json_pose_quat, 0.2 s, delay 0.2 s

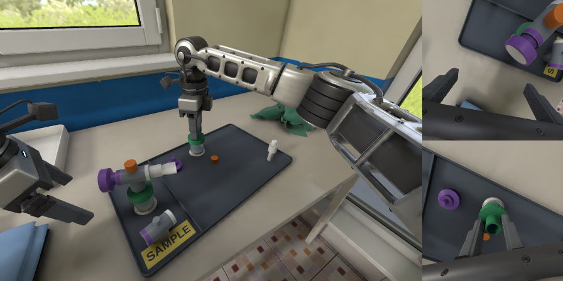R 545 -89 841, 0 1 -100, 89 -45 -1, 30. L 377 171 851, 19 -29 -94, -84 -54 0, 110. Base. Head -15 36. Camera 125 -22 1117, 78 -21 -59, -26 -97 0
{"right": {"position": [0.545, -0.089, 0.841], "rotation": [0.005, -0.853, -0.523, -0.003], "gripper": 0.030}, "left": {"position": [0.377, 0.171, 0.851], "rotation": [0.083, 0.864, -0.473, 0.153], "gripper": 0.110}, "base": [0.000, 0.000, 0.000], "head": [-0.259, 0.629]}

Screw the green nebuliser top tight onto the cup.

{"right": {"rotation": [0.005, -0.565, -0.825, -0.004]}}
